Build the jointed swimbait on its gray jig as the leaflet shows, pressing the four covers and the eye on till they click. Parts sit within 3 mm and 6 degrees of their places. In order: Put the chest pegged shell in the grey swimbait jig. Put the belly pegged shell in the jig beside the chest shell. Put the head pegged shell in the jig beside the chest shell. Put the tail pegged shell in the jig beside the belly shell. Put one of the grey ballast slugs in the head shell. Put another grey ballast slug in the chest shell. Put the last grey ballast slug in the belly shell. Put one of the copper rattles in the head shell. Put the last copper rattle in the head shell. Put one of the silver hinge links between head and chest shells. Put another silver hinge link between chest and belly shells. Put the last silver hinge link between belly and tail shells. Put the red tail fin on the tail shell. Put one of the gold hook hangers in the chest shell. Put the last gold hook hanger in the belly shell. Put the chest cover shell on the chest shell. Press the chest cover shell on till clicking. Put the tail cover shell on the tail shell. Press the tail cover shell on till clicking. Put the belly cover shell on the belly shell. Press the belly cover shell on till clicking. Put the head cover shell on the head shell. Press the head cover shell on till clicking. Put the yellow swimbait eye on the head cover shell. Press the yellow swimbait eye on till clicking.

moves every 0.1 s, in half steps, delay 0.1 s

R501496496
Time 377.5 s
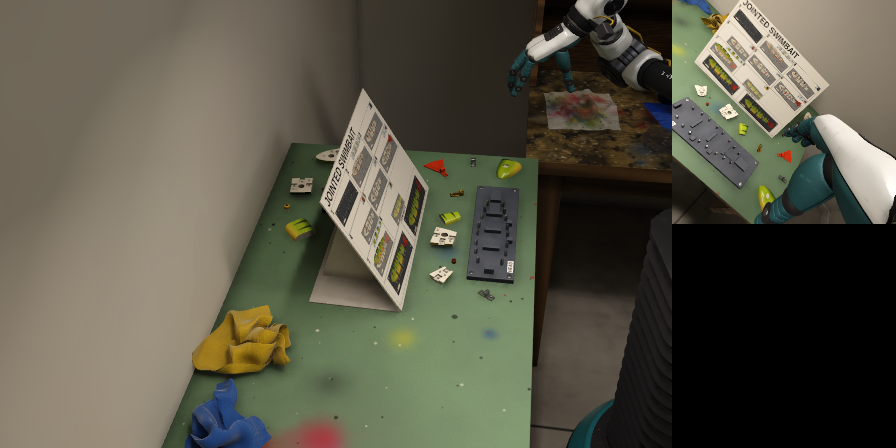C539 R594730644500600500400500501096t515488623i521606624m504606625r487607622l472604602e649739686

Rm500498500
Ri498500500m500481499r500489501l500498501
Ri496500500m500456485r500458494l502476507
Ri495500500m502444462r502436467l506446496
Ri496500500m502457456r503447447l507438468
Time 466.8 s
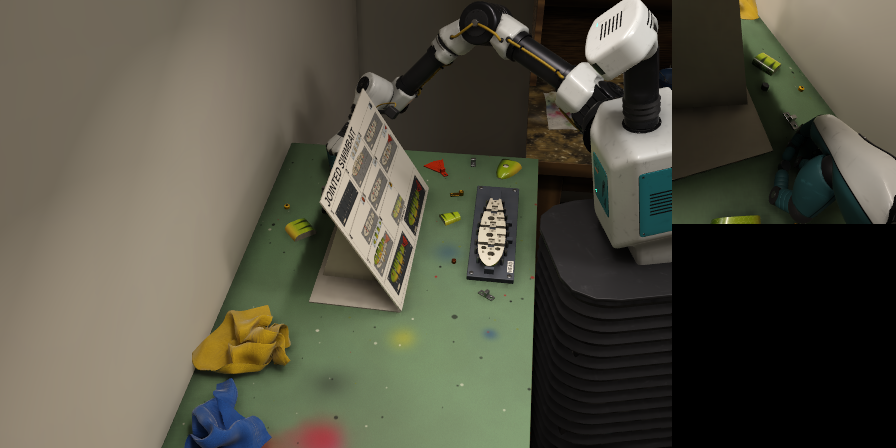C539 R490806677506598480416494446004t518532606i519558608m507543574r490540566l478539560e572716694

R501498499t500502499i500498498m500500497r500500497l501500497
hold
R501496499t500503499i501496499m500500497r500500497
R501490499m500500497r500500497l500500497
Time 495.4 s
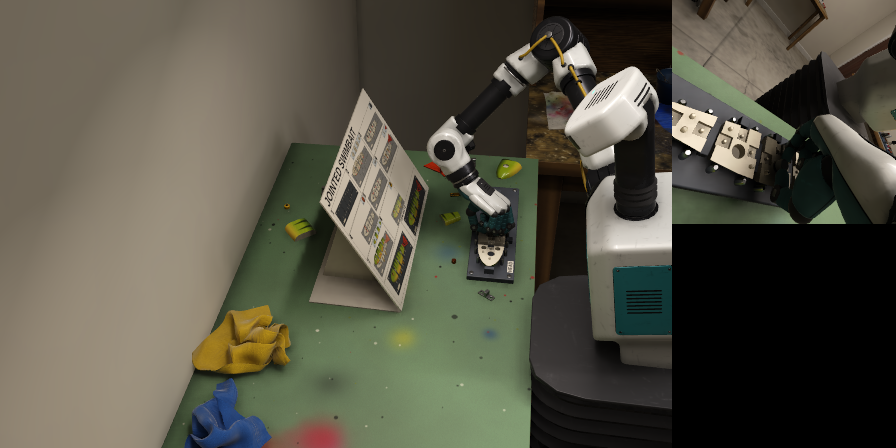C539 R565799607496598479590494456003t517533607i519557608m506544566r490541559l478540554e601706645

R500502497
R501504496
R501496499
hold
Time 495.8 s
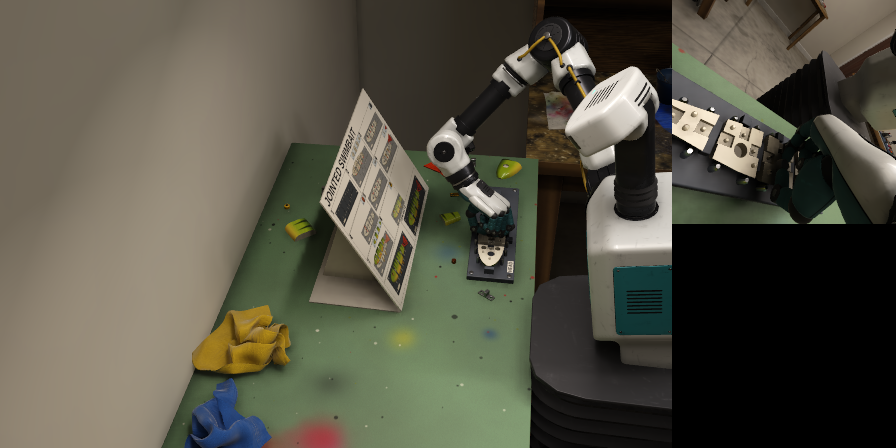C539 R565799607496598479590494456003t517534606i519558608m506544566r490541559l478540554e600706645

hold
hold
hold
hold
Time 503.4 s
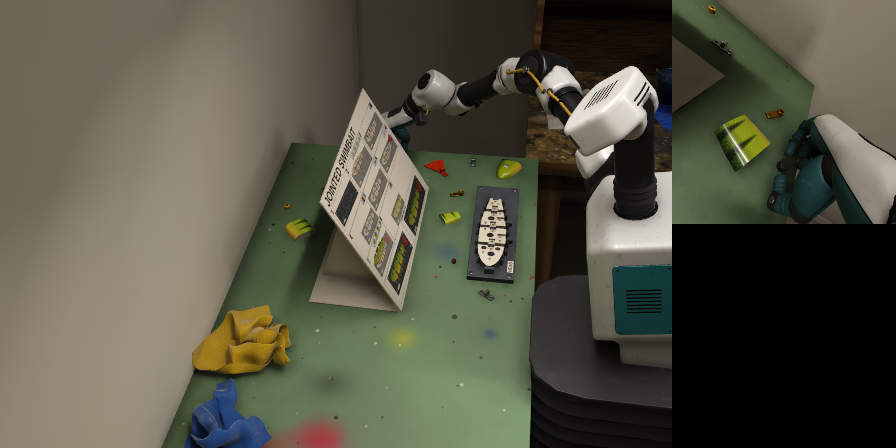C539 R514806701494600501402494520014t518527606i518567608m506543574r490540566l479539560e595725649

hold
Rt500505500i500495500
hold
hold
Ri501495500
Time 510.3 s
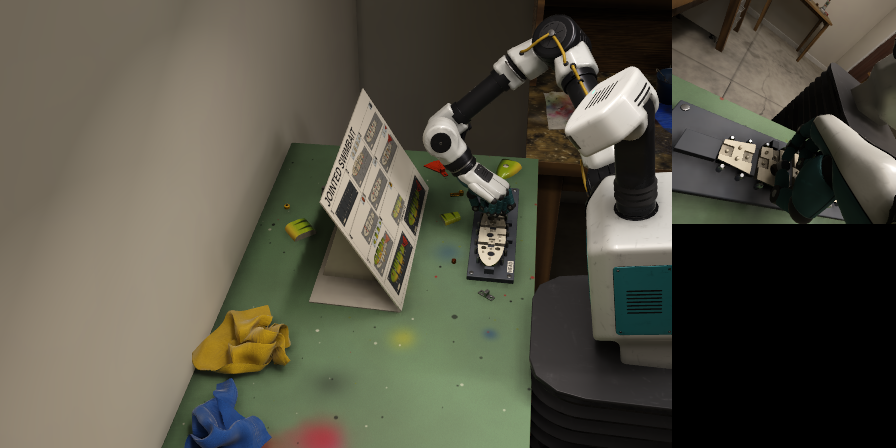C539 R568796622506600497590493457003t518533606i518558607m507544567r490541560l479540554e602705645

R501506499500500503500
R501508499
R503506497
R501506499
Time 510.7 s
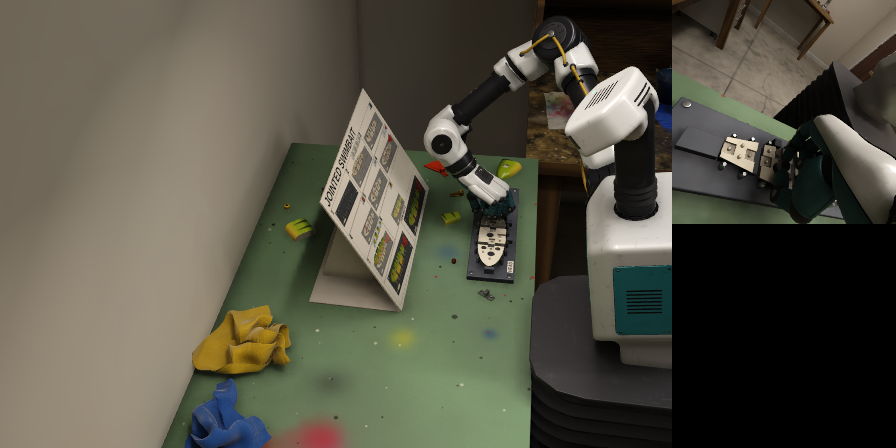C539 R568798622505600497590494457003t518533606i518558607m507544567r490541560l479540554e602706645

R501504499
R501502499
R503502497
R503502497
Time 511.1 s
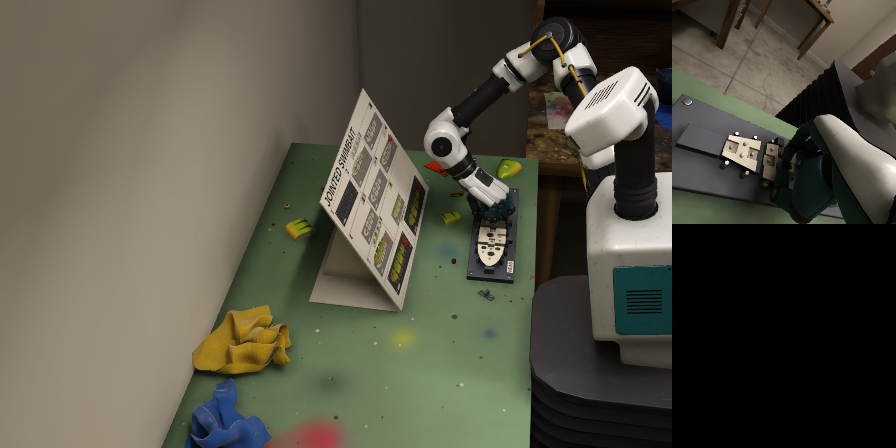C539 R568799622505600497590494457003t518533606i518558607m507544567r490541560l479540554e601707645

R501504499
R500504497
R501496499
R501496499t499501500i500498500r500501499
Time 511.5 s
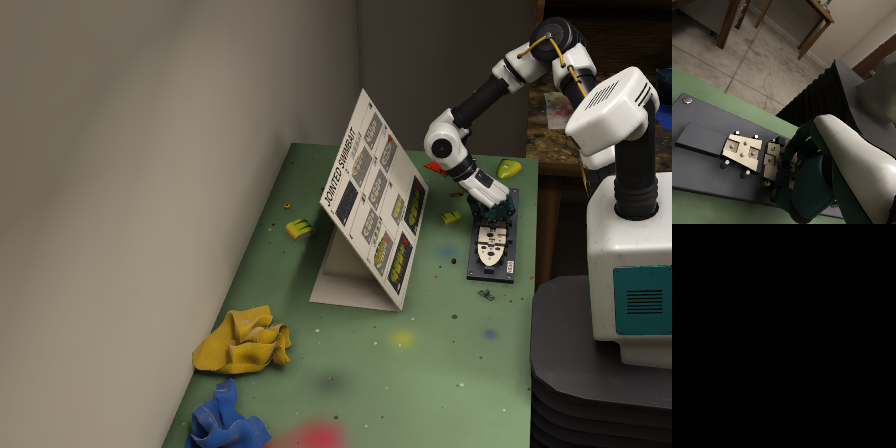C539 R568800622505600497590495457003t518533606i518558607m507544567r490541560l479540554e601707645

hold
hold
hold
hold
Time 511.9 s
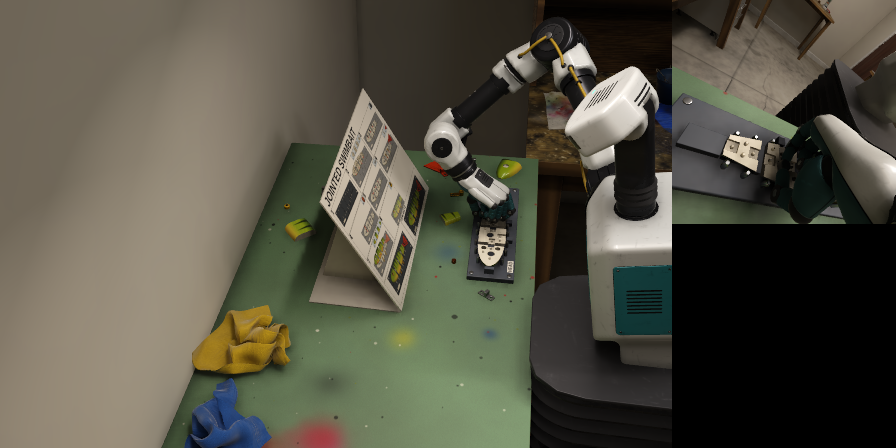C539 R568800622505600497590494457003t517533606i518558608m507544567r490542559l479540554e601707645

Rt500501499
Rt500501500i500499500
Rt500499500i500501500
Rt500496501i500504500
Rt500495500i500504500
hold
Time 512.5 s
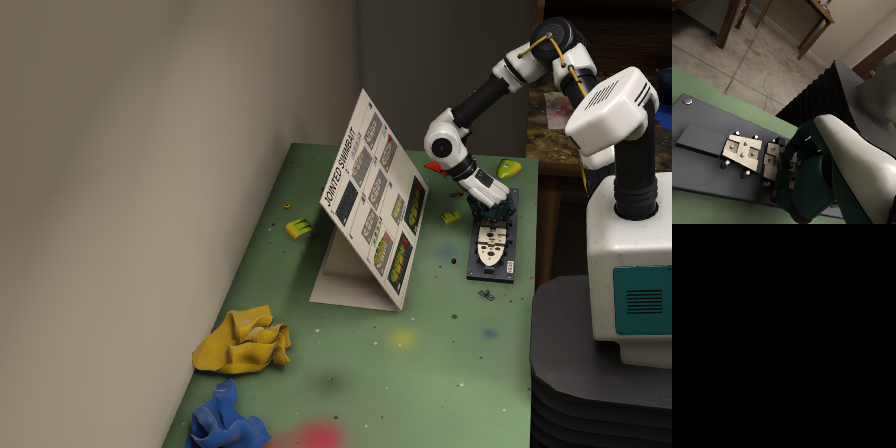C539 R568800622505600497590494457006t517531606i518560608m507544567r490542559l479540554e601707645

Ri499502500
Rt500498500i499502500
R501496499
R501490499i500501500
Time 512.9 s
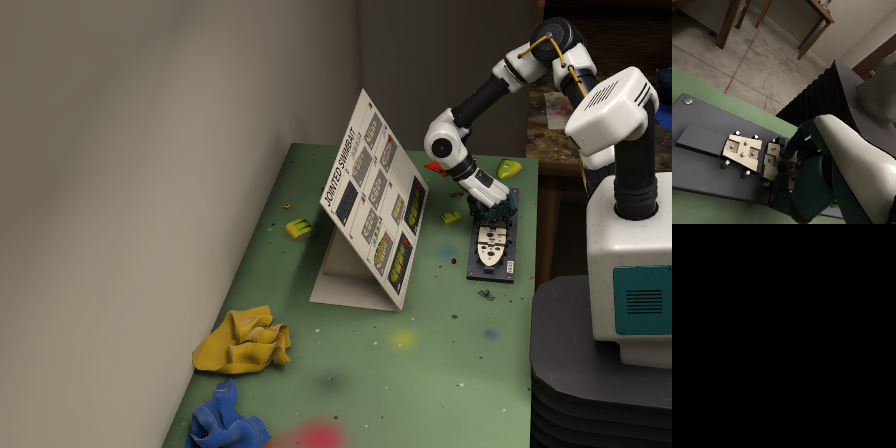C539 R568800622505600497590494457011t517528606i518563608m507544567r490542559l479540554e601707645

R500482497
R501470496t500502500i500501500m500500502r500500502l500500502
R500460494m500500505r500499504l500499504
R500456492m500500506r500499505
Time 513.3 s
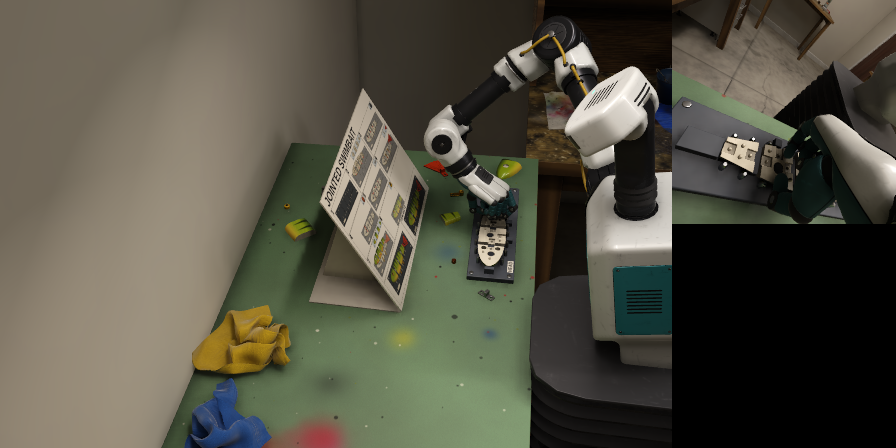C539 R568796622505600497590495457011t517528606i518564608m507543568r490542560l479540555e604705645

R500458492t500500501r500499505l500499504
R500472494m500500503r500499503l500500502
hold
Rr500500501
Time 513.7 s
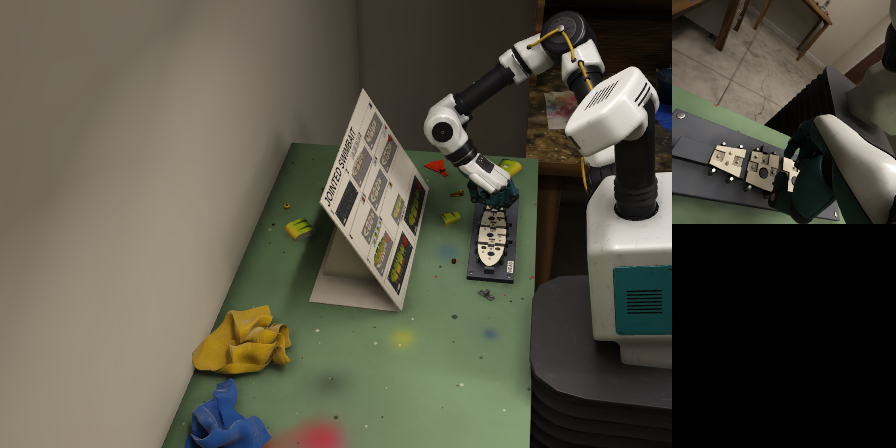C539 R568789621505600497590495457010t517529607i518565608m507543573r490540565l478539559e605703644

Rl501500501
hold
hold
R494492489501506501500
R482482478503518503500
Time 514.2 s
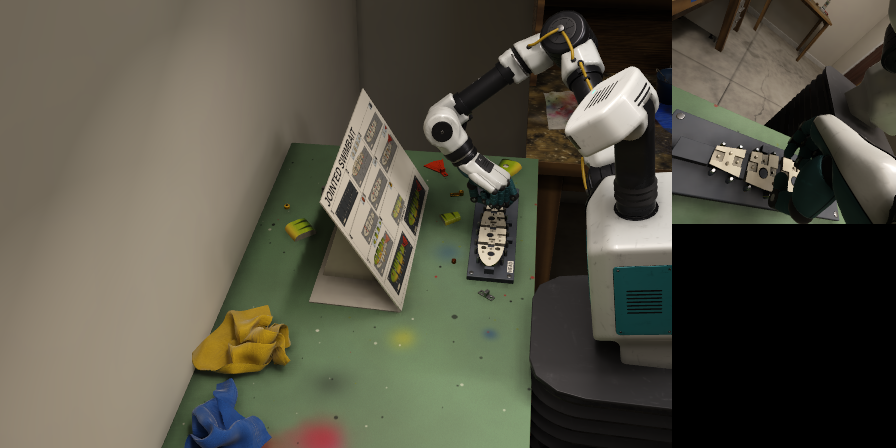C539 R567789620505600497589495456011t517529607i518565608m507543574r490540566l479539560e605703644

R469478465502532504500
R464484454502542504500
R461494449500550503500
R458502446500552503500
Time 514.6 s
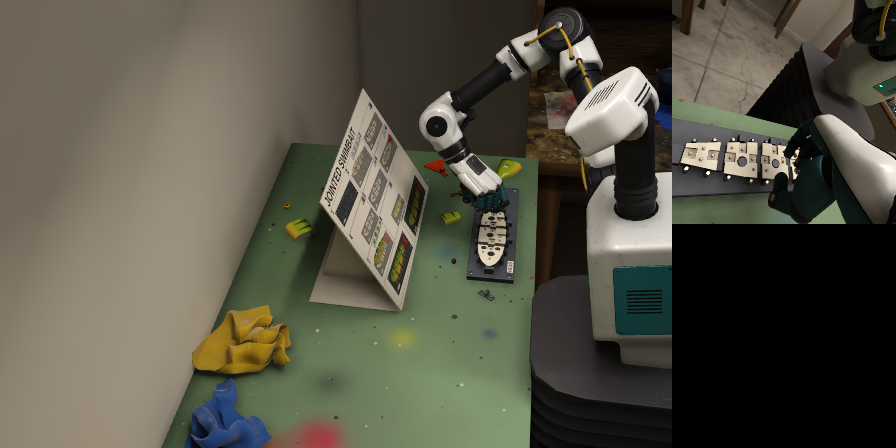C539 R560786612502600498573497432011t517529607i518565608m507543574r490540566l479539560e602700642

R456506447499552501500
R455502446497554503500
R456498450497554503500
R459494456499554501500
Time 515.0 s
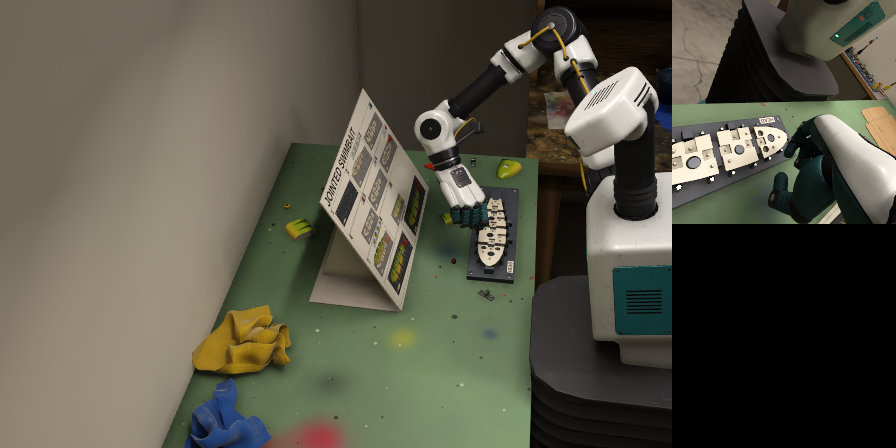C539 R550787602500600497543497410011t517529607i518565608m507543574r490540566l479539560e600699641

R462504458497552500500
R465518464496548499500
R475534474496538499500
R488542486497522500500
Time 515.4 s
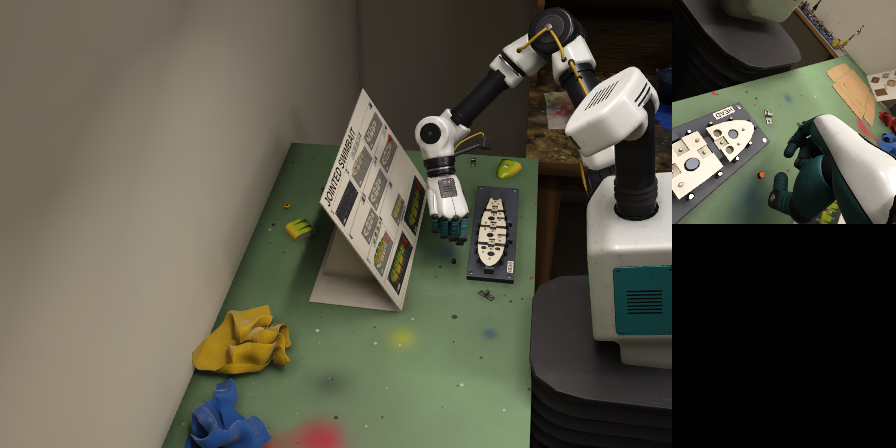C539 R543791595500600495511495401011t517529607i518565608m507543574r490540566l479539560e598700641

R497534494497510500500
hold
hold
hold
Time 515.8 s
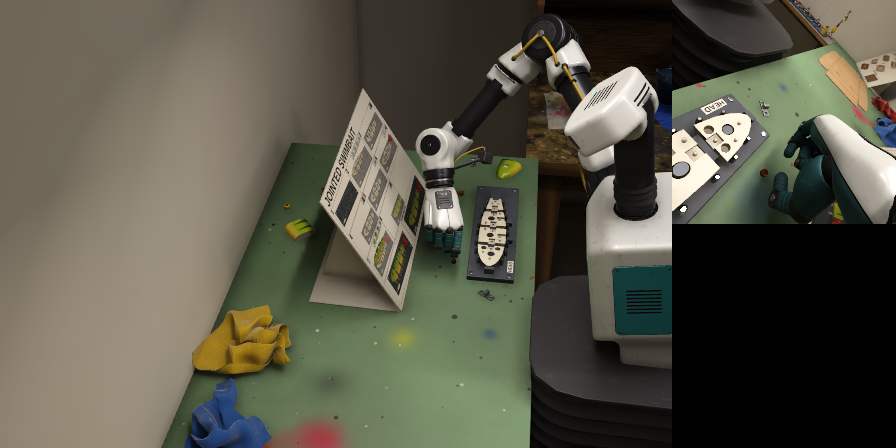C539 R543796594500600494507494400011t517529607i518565608m507543574r490540566l479539560e596703642

R503498497
R503508497
R504518498503500500500
R506528500
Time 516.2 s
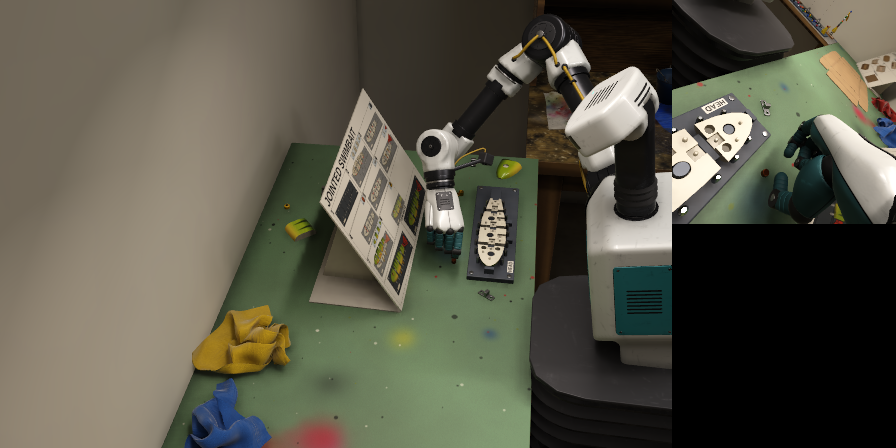C539 R543798594500600494507494400011t517529607i518565608m507543574r490540566l479539560e596703642

R506532500
R506530500
R503526500
R501518499
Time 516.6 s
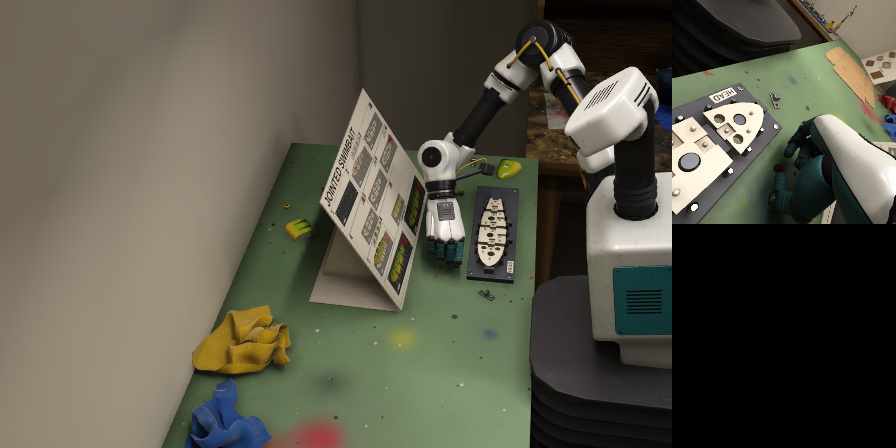C539 R544805595501600495507495400011t517529607i518565608m507543574r490540566l479539560e593706643

R500510497
R500504497
hold
R503500497
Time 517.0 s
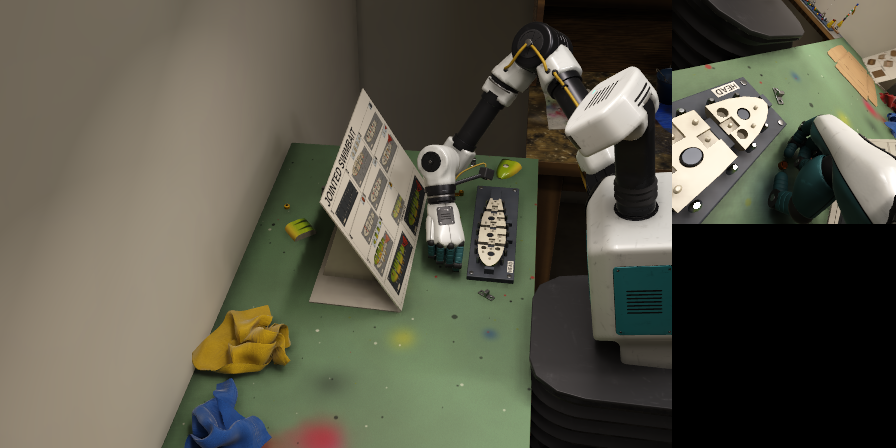C539 R543806595500600495507495400010t517529606i518565608m507543574r490540566l479539560e592707643

Rt500505500i500495500
hold
Ri500495500
Ri500495500
Ri500495500
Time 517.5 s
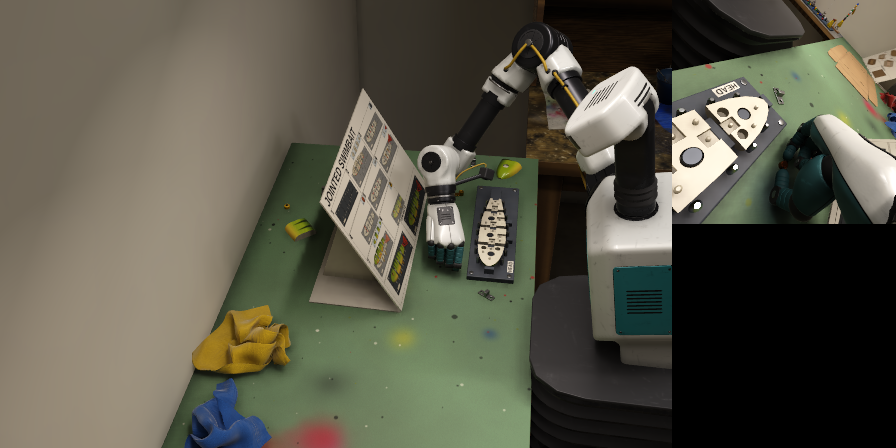C539 R544806595500600495507495400004t517533606i518560608m507543574r490540566l479539560e592707643

Rt500501500i500495500
Rt500502500i500495500
Rt501500500i500499499
Ri500499499m500500498r500500498l500500498
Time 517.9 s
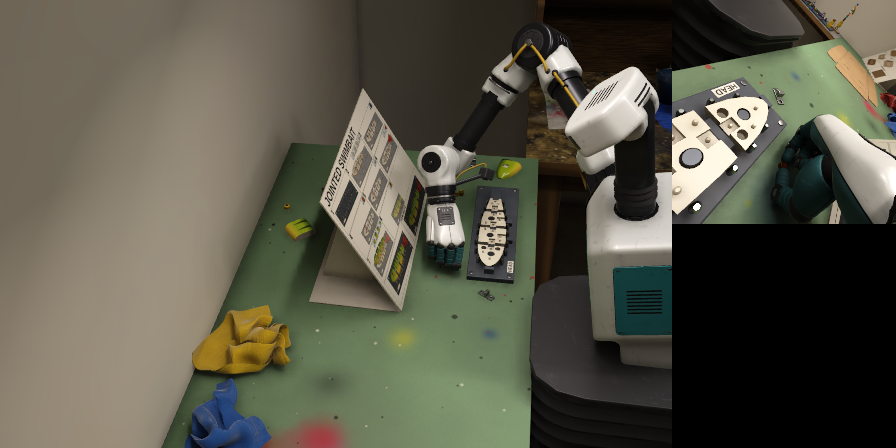C539 R544806594500600495507495400000t517534606i519556608m507543574r490540566l479539560e592707643

Rt500502499i500498499m500500497r500500497
R501498499l500500497
R501490499t500502500m500500497r500500497
R501482499
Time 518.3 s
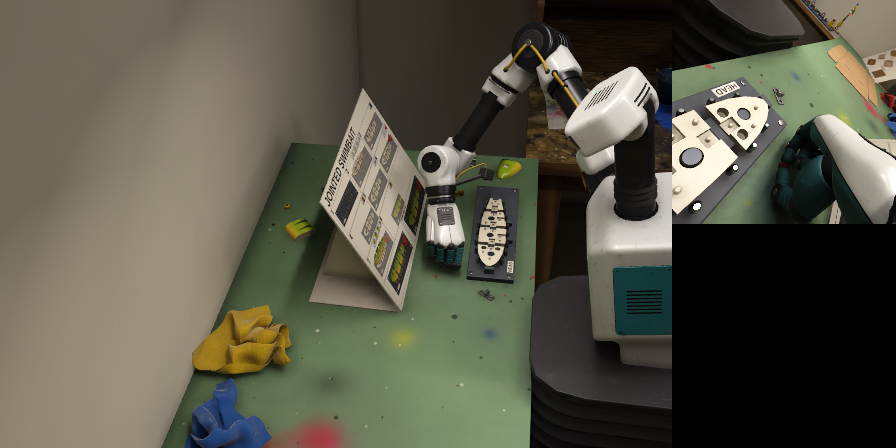C539 R544806594500600495507495400000t517535606i519556608m507543571r491540563l479539557e592707643

R503470497m500500498r499501498l500501498
R503460497
R500454497
R500456497
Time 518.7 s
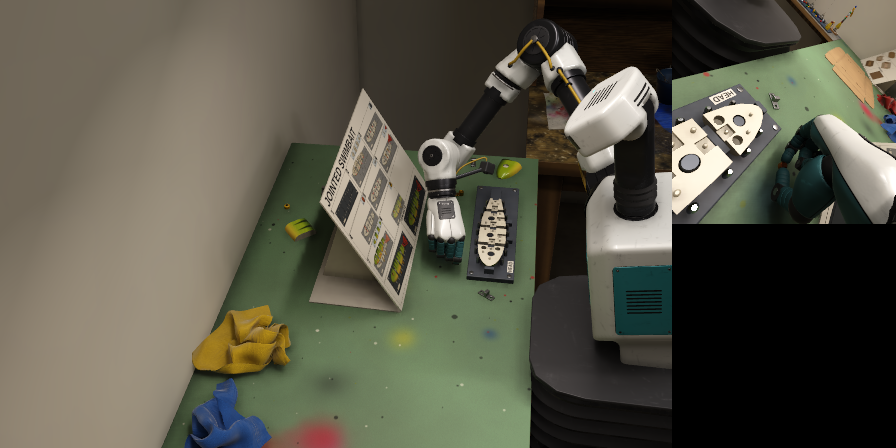C539 R544800595500600495507495400000t517534606i519556608m507543569r490541561l479540555e596704643

R503472497
R503488497
hold
hold
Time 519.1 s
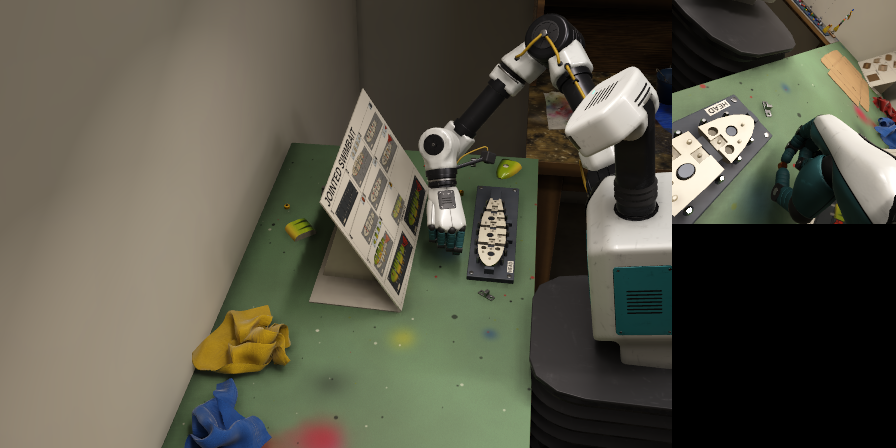C539 R544796594500600495507495400000t517534606i519556608m507543569r490541561l478540555e598703643

R501470499500498500500
R507448498500494500500
R526452502499478501500
R545472505499462501500
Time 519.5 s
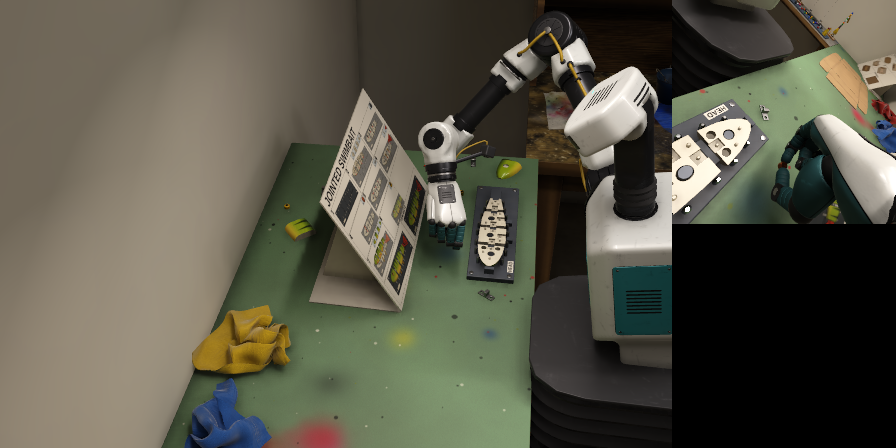C539 R545789595500600495510495401000t517534606i519556608m507543569r490541561l478540555e601701643

R551484504499456499500
R550492506499456499500
R547510506499458499500
R544528506500462500500
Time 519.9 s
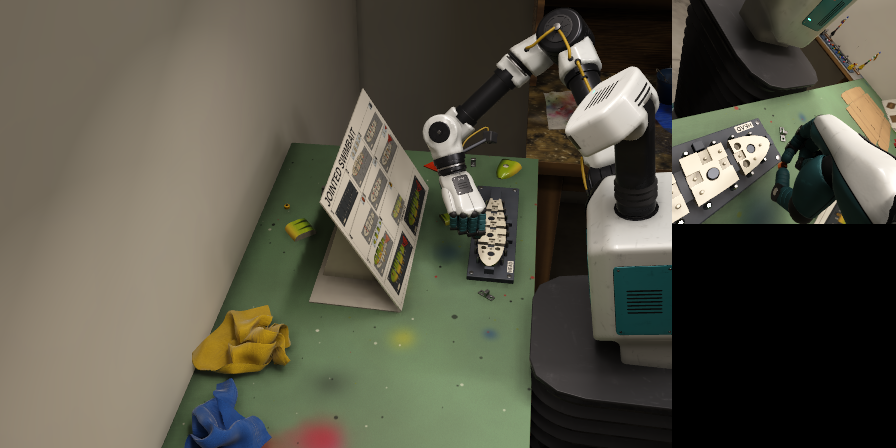C539 R555787596502600494540493409000t517534606i519556608m507543569r490541561l478540555e603701643

R530540504501474499500
R516542501501488499500
R506526500
hold
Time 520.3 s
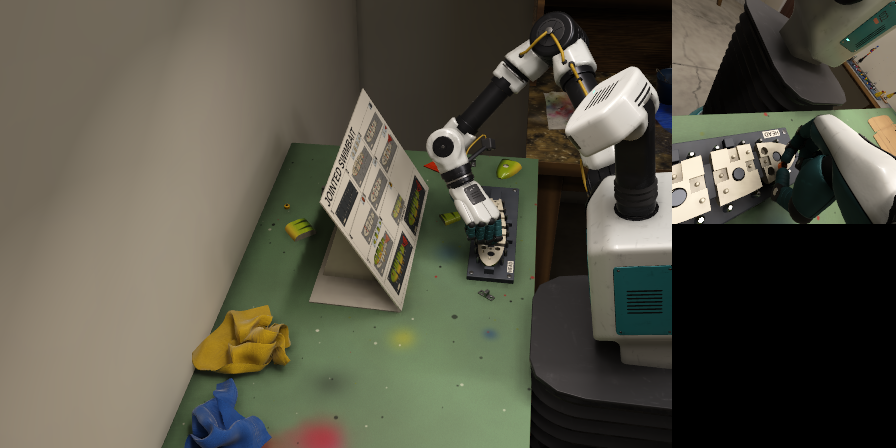C539 R560796597503600494554493416000t517534606i519556608m507543569r490541561l478540555e599704643

R500496497500500500500
hold
hold
R501498499
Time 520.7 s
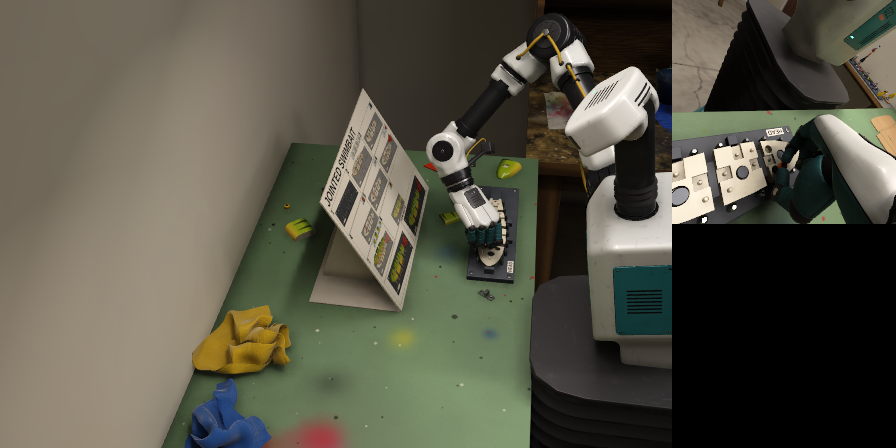C539 R560796597504600494554493416000t517534606i519556608m507543569r490541561l478540555e598703643

R501502499
R503506497
R501508496501500501500
R500506497
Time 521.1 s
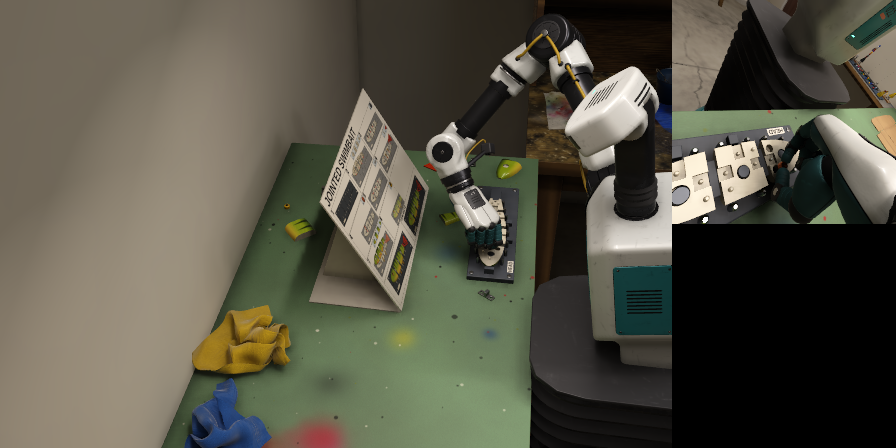C539 R560797597504600494554493416000t517534606i519556608m507543569r490541561l478540555e598704643

R500504497
R501504499
R501504499
R501504499
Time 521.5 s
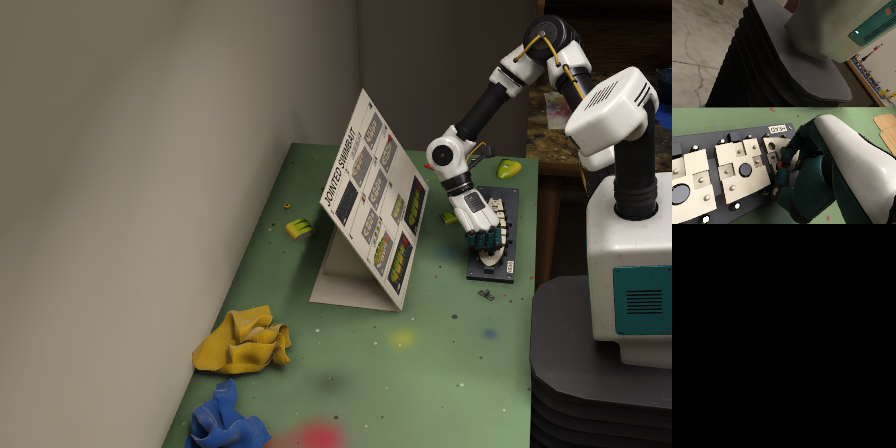C539 R560799597503600495554494416000t517534606i519556608m507543569r490541561l478540555e597704643

R501502496
R501496499
R501496499
hold
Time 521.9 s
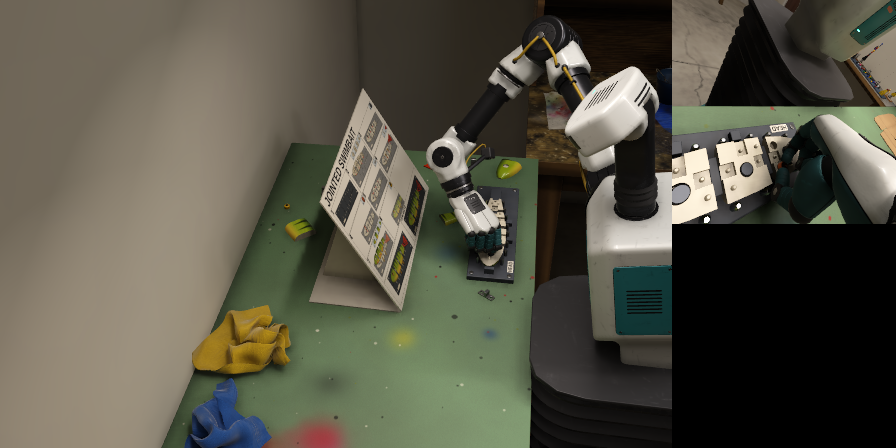C539 R560799597503600495554494416000t517534606i519556608m507543569r490541561l478540555e597704643

hold
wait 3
Rt500501500i500499500
Rt500499500i500501500
Rt500497500i500503500
